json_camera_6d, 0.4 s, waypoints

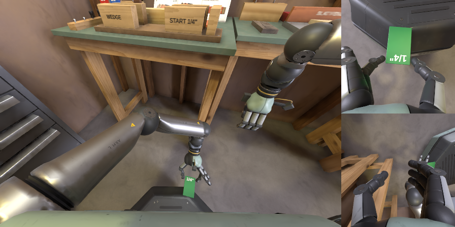R 320 30 492, 0 68 74, -31 70 -64, 45, tips 0 -32 145, 23 31 146, 0 31 146, -23 31 146. L 109 355 629, -10 98 17, -98 -13 17, 59, tips 0 39 145, 23 -99 132, 0 -37 147, -23 -99 132. Base. Camera 967, 0 -68 -74
{"right": {"position": [0.320, 0.030, 0.492], "rotation": [0.950, 0.228, -0.215, -0.313, 0.699, -0.643], "gripper": 0.045, "thumb": [0.000, -0.032, 0.145], "index": [0.023, 0.031, 0.146], "middle": [0.000, 0.031, 0.146], "ring": [-0.023, 0.031, 0.146]}, "left": {"position": [0.109, 0.355, 0.629], "rotation": [-0.193, 0.148, -0.970, -0.976, -0.130, 0.174], "gripper": 0.059, "thumb": [0.000, 0.039, 0.145], "index": [0.023, -0.099, 0.132], "middle": [0.000, -0.037, 0.147], "ring": [-0.023, -0.099, 0.132]}, "base": [0.000, 0.000, 0.000]}

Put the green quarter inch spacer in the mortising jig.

{"right": {"position": [0.320, 0.030, 0.492], "rotation": [0.950, 0.228, -0.215, -0.313, 0.698, -0.643], "gripper": 0.046, "thumb": [0.000, -0.033, 0.145], "index": [0.023, 0.031, 0.146], "middle": [0.000, 0.031, 0.146], "ring": [-0.023, 0.031, 0.146]}, "left": {"position": [0.109, 0.355, 0.629], "rotation": [-0.193, 0.147, -0.970, -0.976, -0.130, 0.174], "gripper": 0.038, "thumb": [0.000, 0.032, 0.144], "index": [0.023, -0.101, 0.130], "middle": [0.000, -0.027, 0.145], "ring": [-0.023, -0.101, 0.130]}, "base": [0.000, 0.000, 0.000]}
